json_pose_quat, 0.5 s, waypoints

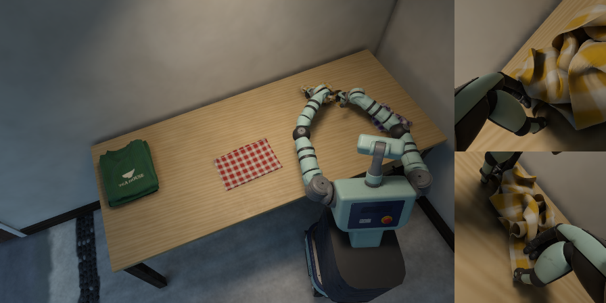R 763 -15 813, 3 1 -100, 96 27 3, 26, tips 13 21 104, 18 59 105, 3 59 105. L 811 151 813, 2 1 -100, -93 -36 -2, 27, tips 13 -20 104, 17 -59 105, 3 -59 105. Base. Camera -452 547 2394, 51 7 -86, -3 -100 -9
{"right": {"position": [0.763, -0.015, 0.813], "rotation": [0.008, 0.603, 0.797, 0.013], "gripper": 0.026, "thumb": [0.013, 0.021, 0.104], "index": [0.018, 0.059, 0.105], "middle": [0.003, 0.059, 0.105]}, "left": {"position": [0.811, 0.151, 0.813], "rotation": [0.008, -0.824, 0.567, -0.007], "gripper": 0.027, "thumb": [0.013, -0.020, 0.104], "index": [0.017, -0.059, 0.105], "middle": [0.003, -0.059, 0.105]}, "base": [0.000, 0.000, 0.000]}

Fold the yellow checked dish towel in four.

{"right": {"position": [0.764, -0.015, 0.810], "rotation": [0.008, 0.603, 0.798, 0.013], "gripper": 0.015, "thumb": [0.013, 0.026, 0.104], "index": [0.018, 0.053, 0.105], "middle": [0.003, 0.054, 0.105]}, "left": {"position": [0.811, 0.151, 0.810], "rotation": [0.007, -0.824, 0.567, -0.006], "gripper": 0.018, "thumb": [0.012, -0.024, 0.104], "index": [0.018, -0.055, 0.105], "middle": [0.003, -0.054, 0.105]}}
